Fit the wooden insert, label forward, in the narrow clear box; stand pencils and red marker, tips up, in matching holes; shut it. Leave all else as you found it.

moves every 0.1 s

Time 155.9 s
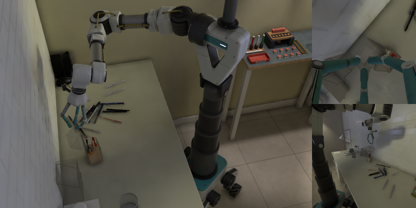C547 R407817514476596489587526541016t500485700i513507699m488507699e438746613

R502510500500499501500
R504513501
R513513505499500503500
R522510510498500505500
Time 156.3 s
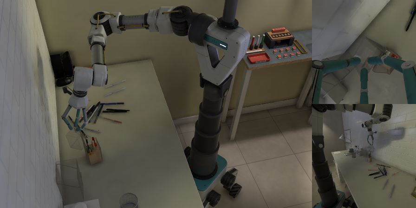C547 R408821515475596488587527541016t500485700i513507699m488507699e439747614

R530507515497500507500
R534506517496500507500
R536509517496500508500
R536514517496500508500m499501501
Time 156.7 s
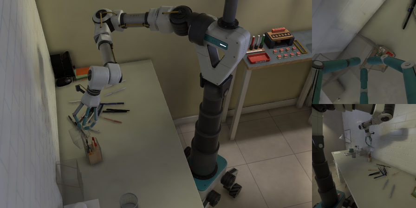C547 R418823520467593485584537540016t500485700i513507699m488507699e441749622

R534520516496500508500
R531523514496500508500
R528528513495500511500
R525531511493500515500
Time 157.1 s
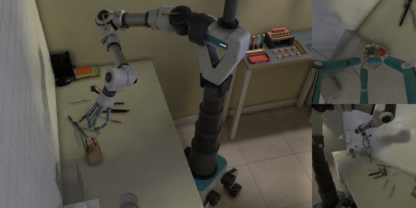C547 R427831524457588480580547538017t500485700i513508699m487508700e443753627

R522533510490500520500e509523508
R519533509488499524500
R515533507486499529500
R513533505485499531500
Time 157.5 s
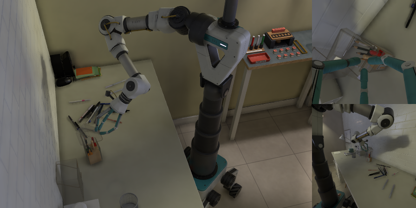C547 R432842527435571471564571530017t500486700i513508699m487508700e447763628

R511532503484499531500
R508531501485499530500
R505529500486499528500
R502527498487499526500
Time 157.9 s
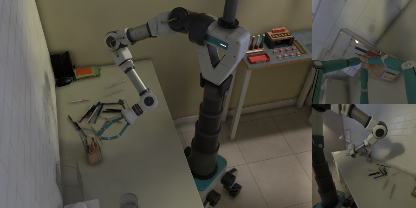C547 R433850528417542462538591518017t500486700i513508699m487508700e453780622

R499524498488499524500
R497522497489499522500
R497520498491500518500
R498517498494500513500
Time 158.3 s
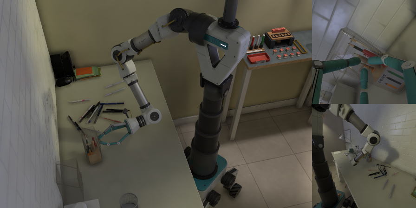C547 R432858526410508457508600504017t500486700i513508699m487508700e460793614

R499512499496500507500e508513487
R500509499m500500499
R500506500500500501500
R500504500
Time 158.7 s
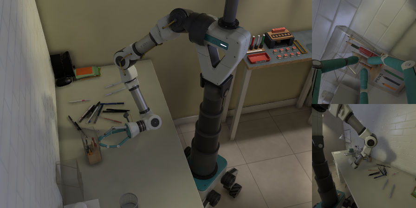C547 R431861526410501457501600500020t500481701i513507699m487508699e463797610

Rt500506498
Rt500507498
Rt500509497
Rt500510497
Rt500511497
Rt500511497
R501503500t500512497
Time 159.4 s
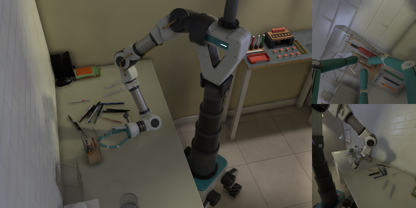C547 R431861526410500457500600500020t500481700i513507699m487508699e463797610

R501505500t500513497
hold
Rt500515496
R500504500t500517495
Rt500518495
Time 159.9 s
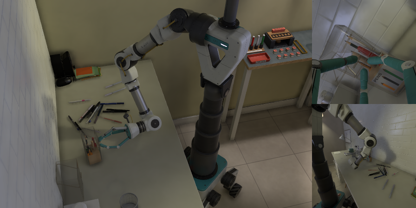C547 R431862526410500457500600500021t500480701i513507699m487508699e463798609

Rt500519495
Rt500520494
Rt500521494
R501506500t500521494
R501507500t500522493
R501508500t500522493
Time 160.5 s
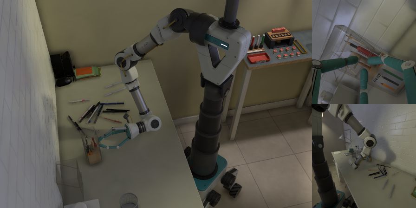C547 R431862526410499457499600500020t500481701i513507699m487508699e464798609

Rt500522493
Rt500523493
hold
Rt500523492
Rt500524492
R502505501t500517492i506503500m495503500
R503504502t500511493i510506500m490505500
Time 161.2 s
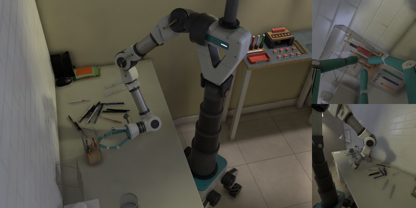C547 R431862526410499457499600500022t500481700i514508699m486508699e464798609

R508501504t500509494
R515497507502500496500t500508496i507504501
R524490512504500492500t500507497i505503501
R533481516508500485500t500505499
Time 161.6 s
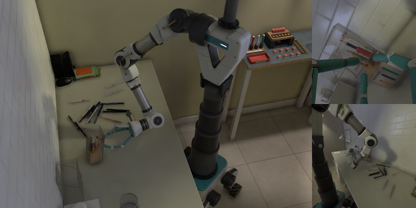C547 R436862529410506457506600503033t500485695i524514700m477513699e463797612

R539472519511500479500t500501500i499500500
R543465520513500474500t500492503i499499500e482465534
R539467518512500475500t500489503e484467529
R531473514510500480500t500491503
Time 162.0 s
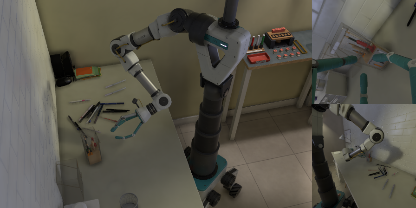C547 R450853535416538460534592517038t500477698i523513699m477513699e458787622

R520483509506500487500
R511491504t500498501
R504496501501500498500
R502498500
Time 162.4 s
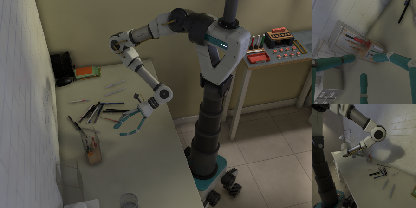C547 R454851537420547462542588520040t500474700i523513699m477513699e457784626

hold
hold
hold
hold
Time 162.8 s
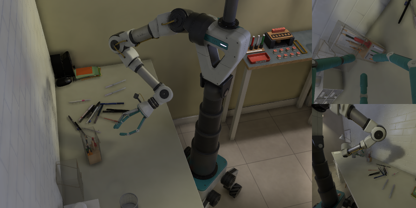C547 R454851537420547462542588520040t500473700i523513699m477513699e457784626

hold
hold
hold
hold
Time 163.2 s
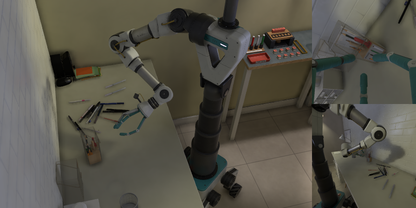C547 R454851537420547462542588520040t500473700i523513699m477513699e457784626

hold
hold
hold
hold
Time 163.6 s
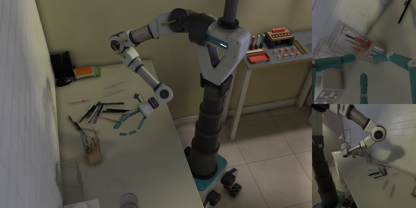C547 R454851537420547462542588520040t500473700i523513699m477513699e457784626

hold
hold
hold
hold
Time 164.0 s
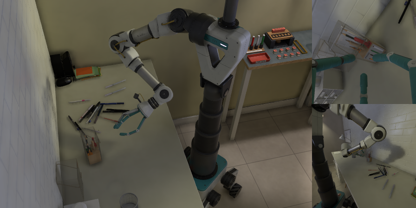C547 R454851537420547462542588520040t500473700i523513699m477513699e457784626

done
